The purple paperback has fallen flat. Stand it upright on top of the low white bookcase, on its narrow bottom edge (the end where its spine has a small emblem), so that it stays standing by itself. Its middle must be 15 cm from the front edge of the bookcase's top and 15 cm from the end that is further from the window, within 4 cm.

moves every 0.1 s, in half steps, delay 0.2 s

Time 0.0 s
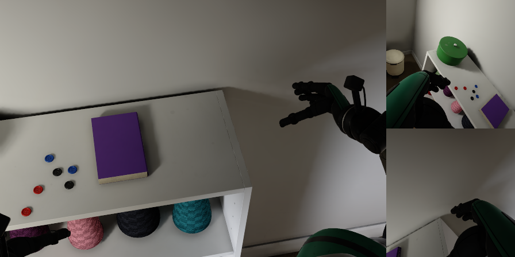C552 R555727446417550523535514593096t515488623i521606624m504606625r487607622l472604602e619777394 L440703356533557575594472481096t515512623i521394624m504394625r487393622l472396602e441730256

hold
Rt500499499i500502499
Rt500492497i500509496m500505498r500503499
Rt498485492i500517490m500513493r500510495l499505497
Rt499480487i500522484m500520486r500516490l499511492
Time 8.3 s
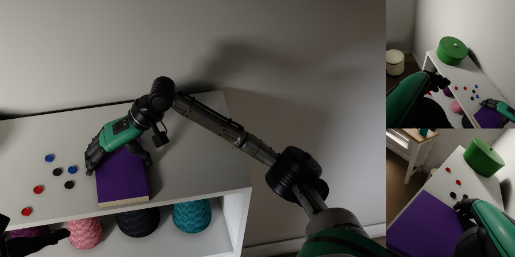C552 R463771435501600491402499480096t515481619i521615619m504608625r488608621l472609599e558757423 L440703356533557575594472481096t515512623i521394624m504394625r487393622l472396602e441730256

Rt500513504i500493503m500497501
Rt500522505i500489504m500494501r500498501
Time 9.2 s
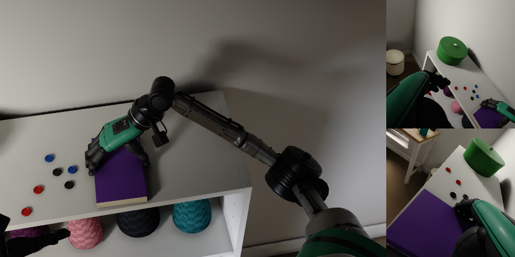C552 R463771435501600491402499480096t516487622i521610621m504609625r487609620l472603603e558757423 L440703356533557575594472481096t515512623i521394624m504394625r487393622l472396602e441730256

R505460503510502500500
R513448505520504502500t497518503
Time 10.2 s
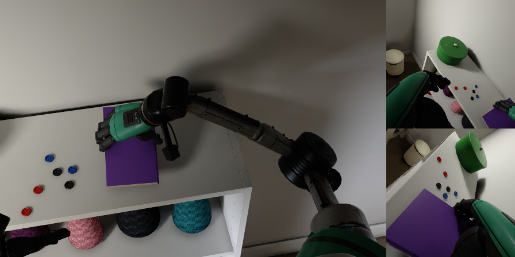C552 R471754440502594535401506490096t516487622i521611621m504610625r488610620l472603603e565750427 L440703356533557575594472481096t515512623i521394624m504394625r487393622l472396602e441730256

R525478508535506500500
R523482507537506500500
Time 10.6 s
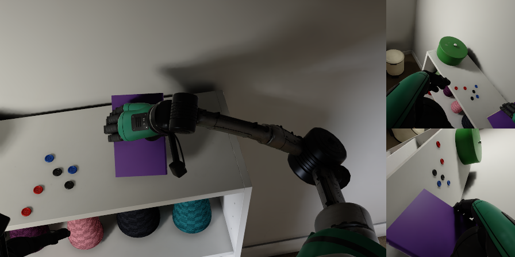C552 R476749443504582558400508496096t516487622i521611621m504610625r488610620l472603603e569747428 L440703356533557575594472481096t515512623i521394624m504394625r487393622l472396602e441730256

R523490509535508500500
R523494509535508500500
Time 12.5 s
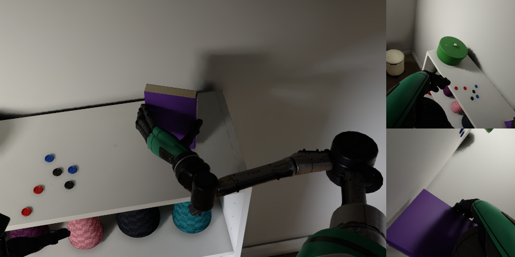C552 R492749453517509598402502517096t516487622i522610621m505609625r488609620l472603603e588748427 L440703356533557575594472481096t515512623i521394624m504394625r487393622l472396602e441730256

R500508498
R500506498
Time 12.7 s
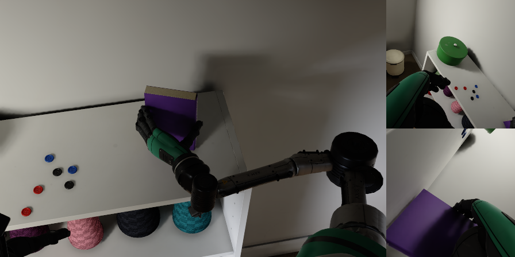C552 R492751453517509598402502517096t516487622i522610621m505609625r488609620l472603603e588749426 L440703356533557575594472481096t515512623i521394624m504394625r487393622l472396602e441730256

R500504498
R500504500
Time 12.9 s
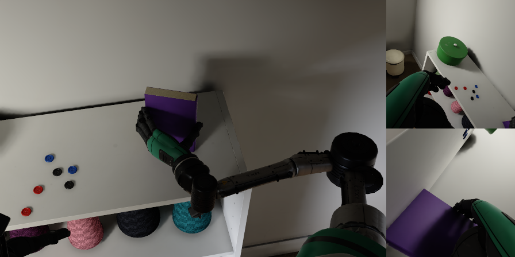C552 R492752453517510598402502517096t516486622i521610621m504609625r488609620l472603603e588749426 L440703356533557575594472481096t515512623i521394624m504394625r487393622l472396602e441730256

hold
hold
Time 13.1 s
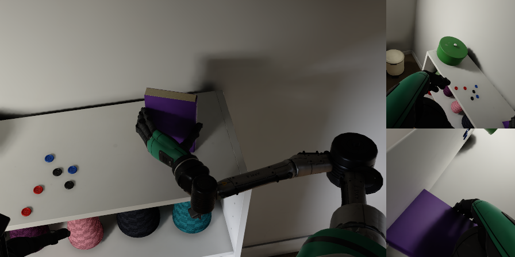C552 R492752453517510598402502517096t515486622i521610621m504609625r488609620l472603603e588749426 L440703356533557575594472481096t515512623i521394624m504394625r487393622l472396602e441730256

Rt498511502i500492503m501488502r501495502
Rt499504501i500497501m500496501r500498501
Rt500499500i500501500m500501500r500501500
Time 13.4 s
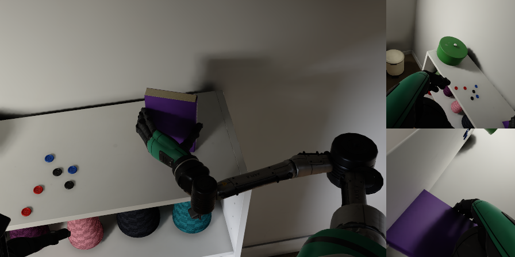C552 R492753453517509598402502517096t515486622i521610621m504609625r487610620l472603603e588749426 L440703356533557575594472481096t515512623i521394624m504394625r487393622l472396602e441730256

Rt500499500i500501499m500501499r500501499l500502499
Rt500499500i500502499m500502499r500502498l500503498
Rt501500500i500503498m500503498r500503498l500503498
Rt501497499i500506496m500505497r500506496l500504497
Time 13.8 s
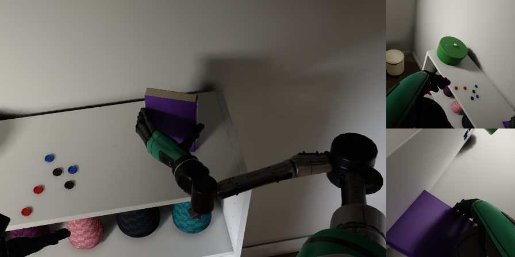C552 R492753453517510598402502517096t514483621i521612620m503611624r487610620l472604602e588749426 L440703356533557575594472481096t515512623i521394624m504394625r487393622l472396602e441730256

Rt501489493i500513491m501509493r500511493l500510493
Rt501487491i500515489m501512490r500514489l499514489
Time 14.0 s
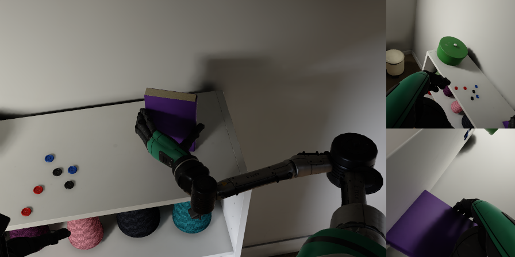C552 R492753453518510598402502517096t515482621i521614619m503613623r487613618l472604602e588749426 L440703356533557575594472481096t515512623i521394624m504394625r487393622l472396602e441730256

Rt501485488m500514488r501510492l498516486
Rt499490490i500506495m500510491r500508493
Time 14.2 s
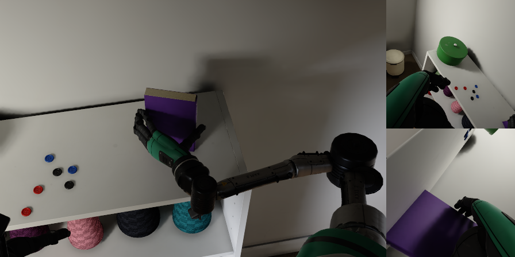C552 R492753453517510598402502517096t515476618i521621614m504617620r487619614l472609599e588749426 L440703356533557575594472481096t515512623i521394624m504394625r487393622l472396602e441730256

Rt499494494m500507494r500506495
Rt499498497l499505495
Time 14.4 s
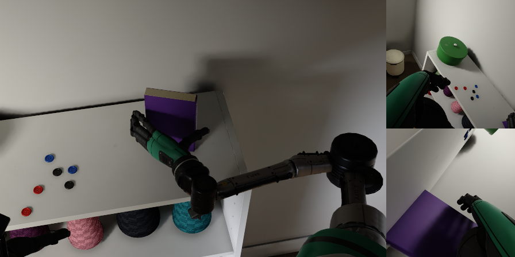C552 R492753453517510598402502517096t516468611i521628608m504626612r488626608l471619591e588749426 L440703356533557575594472481096t515512623i521394624m504394625r487393622l472396602e441730256

Rt500499499m500501499
R500500498
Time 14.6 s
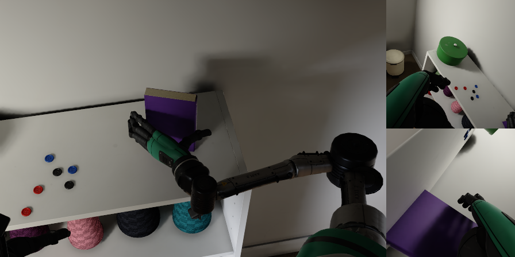C552 R492753453517510598402502517096t515464607i521630607m504630608r487630605l470622587e588749426 L440703356533557575594472481096t515512623i521394624m504394625r487393622l472396602e441730256

R500498490
R497494479
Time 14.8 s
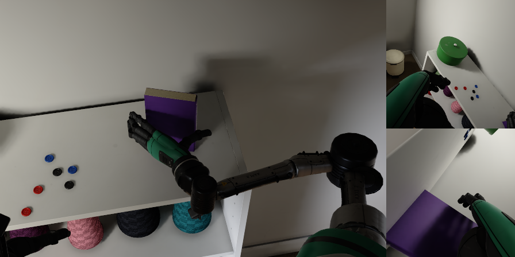C552 R492753453517510598402502517096t515464606i521630607m504631608r487631604l470623585e588749426 L440703356533557575594472481096t515512623i521394624m504394625r487393622l472396602e441730256

R494488464
R493480449
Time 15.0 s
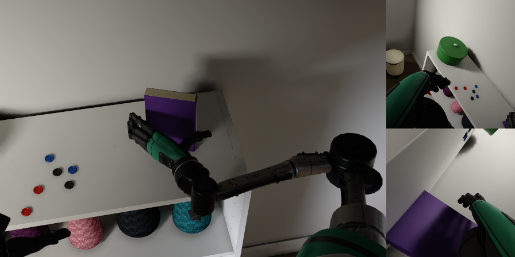C552 R492753451517510598402502517096t515464606i521630607m504630608r487631604l470624585e587749426 L440703356533557575594472481096t515512623i521394624m504394625r487393622l472396602e441730256

R491470439e454508502
R490458434
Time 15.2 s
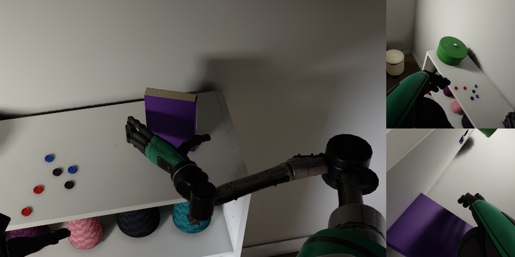C552 R491751446517510598402502517096t515464606i521630607m504630608r487631604l470624585e583751427 L440703356533557575594472481096t515512623i521394624m504394625r487393622l472396602e441730256

R490448434
R491444441
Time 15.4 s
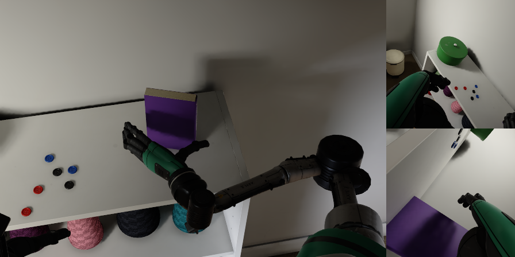C552 R490746439517510598402502517096t515464606i521630607m504630608r487631604l470624585e578752427 L440703356533557575594472481096t515512623i521394624m504394625r487393622l472396602e441730256

R494450456
R496462470
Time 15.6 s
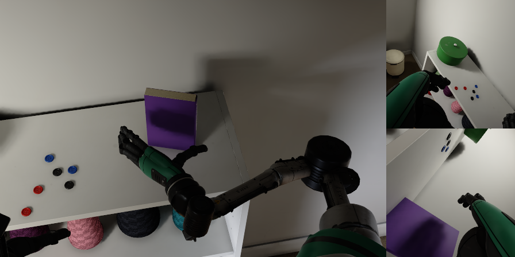C552 R489741432517510598401502517096t515464606i521630607m504630608r487631604l470624585e571752427 L440703356533557575594472481096t515512623i521394624m504394625r487393622l472396602e441730256

R497480485
hold
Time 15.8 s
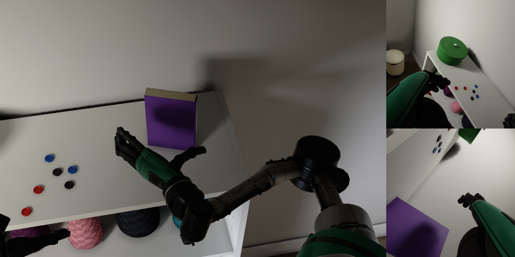C552 R488737429517510598401502517096t515464606i521630607m504630608r487631604l470624585e568752427 L440703356533557575594472481096t515512623i521394624m504394625r487393622l472396602e441730256

hold
hold
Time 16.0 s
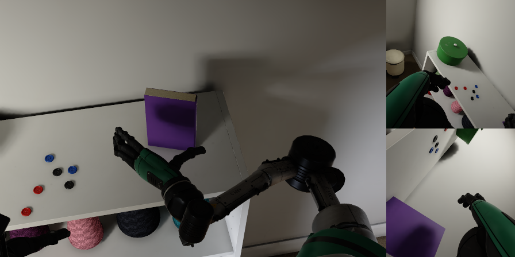C552 R488736428517510598402502517096t515464606i521630607m504630608r487631604l470624585e566752426 L440703356533557575594472481096t515512623i521394624m504394625r487393622l472396602e441730256

hold
hold
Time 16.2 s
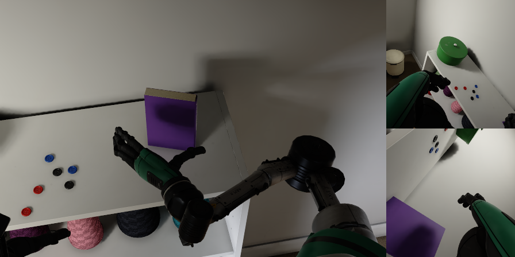C552 R488736428517510598402502517096t515464606i521630607m504630608r487631604l470624585e566752426 L440703356533557575594472481096t515512623i521394624m504394625r487393622l472396602e441730256

hold
hold
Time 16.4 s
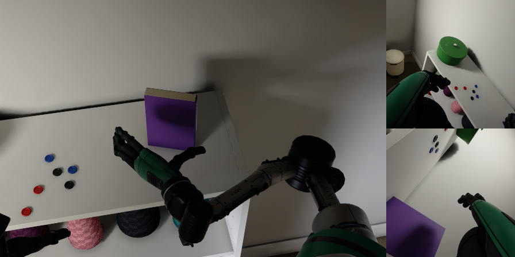C552 R488736428517510598402502517096t515464606i521630607m504630608r487631604l470624585e566752426 L440703356533557575594472481096t515512623i521394624m504394625r487393622l472396602e441730256

hold
hold
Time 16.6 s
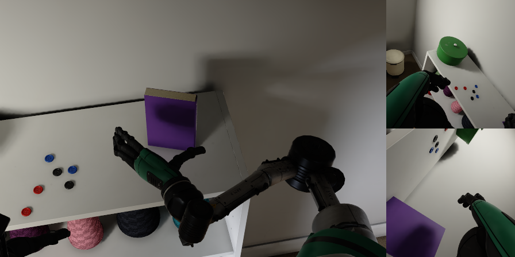C552 R488736428517510598402502517096t515464606i521630607m504630608r487631604l470624585e566752426 L440703356533557575594472481096t515512623i521394624m504394625r487393622l472396602e441730256

hold
hold
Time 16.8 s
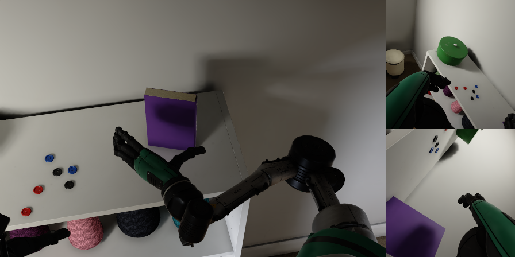C552 R488736428517510598402502517096t515464606i521630607m504630608r487631604l470624585e566752426 L440703356533557575594472481096t515512623i521394624m504394625r487393622l472396602e441730256

done
